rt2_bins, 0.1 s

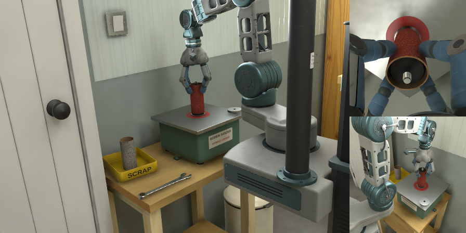R 518 -65 259, 0 0 -100, 100 0 0, 47, tips 0 -34 157, 34 0 157, 0 31 158, -33 0 157. Camera -452 820 566, 75 -59 -30, -64 -77 -8

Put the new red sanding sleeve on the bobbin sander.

0 127 128 126 128 128 128 204 128 128 128 128 128 128 128 128 128 128 128 128
